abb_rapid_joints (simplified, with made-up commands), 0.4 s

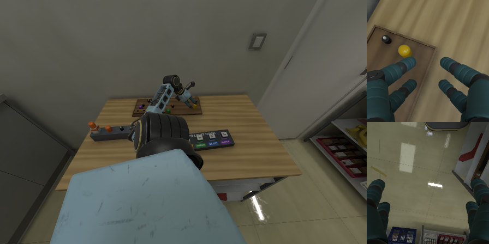R joints 128 50 -117 116 -67 83 149, 411 -181 273, 0 0 -100, 0 100 0, 112, tips 19 -66 131, 19 66 131, -19 66 131, -19 -66 131. L joints -25 36 66 93 62 -82 51, 298 672 116, 57 9 -82, 14 -99 -2, 31, tips 19 24 131, 19 -24 131, -19 -24 132, -19 24 131. Torso joints 718. Base. Head 74 47. Camera 73 78 618, 18 65 -74, 96 -27 0
T_ROB_R: MoveAbsJ [128.5,49.7,-117.1,116.0,-66.8,83.3,149.1], v10, fine, tool0;
T_ROB_R: g_MoveTo 111.7;
T_ROB_R: Set_thumb [18.6,-65.8,131.2];
T_ROB_R: Set_index [18.6,65.7,131.2];
T_ROB_R: Set_middle [-18.6,65.7,131.2];
T_ROB_R: Set_ring [-18.6,-65.7,131.2];
T_ROB_L: MoveAbsJ [-25.0,35.6,65.6,92.8,61.9,-81.9,51.0], v10, fine, tool0;
T_ROB_L: g_MoveTo 31.5;
T_ROB_L: Set_thumb [18.6,23.9,131.5];
T_ROB_L: Set_index [18.6,-23.7,131.5];
T_ROB_L: Set_middle [-18.6,-24.4,131.6];
T_ROB_L: Set_ring [-18.6,24.0,131.4];
Set_torso [718.2];
Set_base [0.0,0.0,0.0];
Set_head [74.2,47.2];

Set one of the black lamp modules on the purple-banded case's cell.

T_ROB_L: MoveAbsJ [-7.5,47.5,51.0,68.1,49.5,-65.5,65.6], v300, fine, tool0;
T_ROB_L: g_MoveTo 31.1;
T_ROB_L: Set_middle [-18.6,-24.5,131.5];
T_ROB_L: Set_ring [-18.6,24.4,131.3];
Set_head [74.0,47.2];
